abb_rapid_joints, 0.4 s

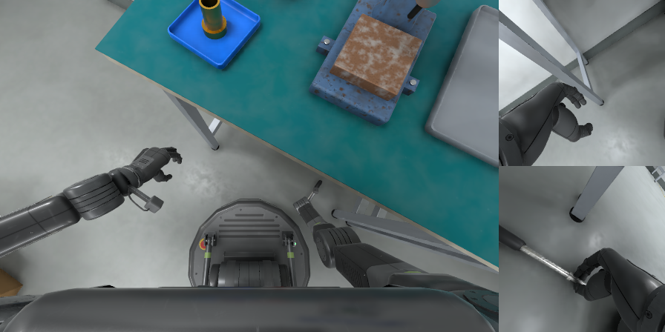R joints 26 3 -7 23 -26 -41 157, 203 -311 17, 12 12 -99, -59 -79 -17, 9, tips 15 33 125, 24 57 126, 7 57 126, -10 40 66, -21 39 59. L joints 8 78 -26 143 16 -49 54, 371 246 469, -4 -1 -100, -94 35 4, 40, tips 15 -19 124, 23 -74 125, 6 -74 125, -10 -40 66, -21 -39 60. Torso joints 19. Base. Head 0 52. Camera 292 1 998, 16 0 -99, 0 -100 0
T_ROB_R: MoveAbsJ [25.6,3.4,-7.4,23.0,-25.7,-41.5,157.3], vmax, fine, tool0;
T_ROB_R: g_MoveTo 9.2;
T_ROB_R: Set_thumb [14.9,32.7,124.7];
T_ROB_R: Set_index [23.8,56.6,126.0];
T_ROB_R: Set_middle [6.7,57.3,125.9];
T_ROB_R: Set_ring [-9.6,40.1,65.6];
T_ROB_R: Set_little [-21.5,39.2,59.4];
T_ROB_L: MoveAbsJ [8.0,77.5,-26.4,143.1,15.6,-49.0,54.3], vmax, fine, tool0;
T_ROB_L: g_MoveTo 39.9;
T_ROB_L: Set_thumb [15.2,-19.2,124.0];
T_ROB_L: Set_index [23.3,-73.8,125.1];
T_ROB_L: Set_middle [6.1,-74.4,124.8];
T_ROB_L: Set_ring [-10.0,-39.9,65.9];
T_ROB_L: Set_little [-21.3,-38.9,59.9];
Set_torso [18.8];
Set_base [0.0,0.0,0.0];
Set_head [-0.1,52.0];

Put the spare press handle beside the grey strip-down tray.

T_ROB_R: MoveAbsJ [24.2,3.5,-7.1,25.8,-24.9,-42.3,156.0], vmax, fine, tool0;
T_ROB_R: g_MoveTo 0.0;
T_ROB_R: Set_thumb [17.0,55.0,117.2];
T_ROB_R: Set_index [22.2,48.3,122.5];
T_ROB_R: Set_middle [5.2,46.5,121.1];
T_ROB_R: Set_ring [-9.6,40.1,63.1];
T_ROB_R: Set_little [-21.0,39.2,56.9];
T_ROB_L: MoveAbsJ [8.0,77.6,-26.4,143.1,15.6,-49.0,54.4], vmax, fine, tool0;
T_ROB_L: g_MoveTo 40.3;
T_ROB_L: Set_thumb [15.3,-18.9,124.0];
T_ROB_L: Set_index [23.3,-74.0,125.1];
T_ROB_L: Set_middle [6.0,-74.6,124.8];
T_ROB_L: Set_ring [-10.0,-40.4,65.6];
T_ROB_L: Set_little [-21.1,-38.9,60.2];
Set_base [0.1,-0.1,0.0];
